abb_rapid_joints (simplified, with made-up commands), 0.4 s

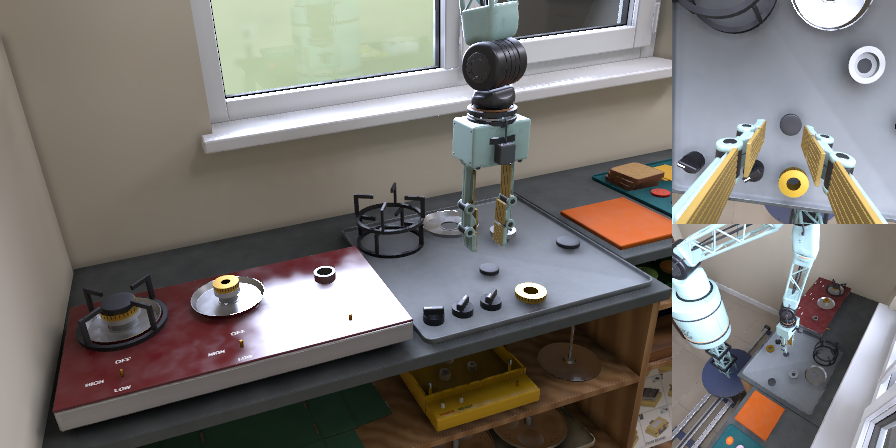R joints 75 58 132 -5 -10 20, 171 -515 857, 2 0 -100, -100 1 -2, 54. Torso joints 333. Base. Camera 749 416 1409, -25 -87 -43, -95 31 -7
MoveAbsJ [75.2,58.1,132.4,-4.9,-10.5,19.9], v10, fine, tool0;
g_MoveTo 53.9;
Set_torso [332.9];
Set_base [0.0,0.0,0.0];

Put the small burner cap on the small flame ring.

MoveAbsJ [75.8,60.2,131.9,0.5,-12.0,14.1], v60, fine, tool0;
Set_base [0.2,0.0,0.0];
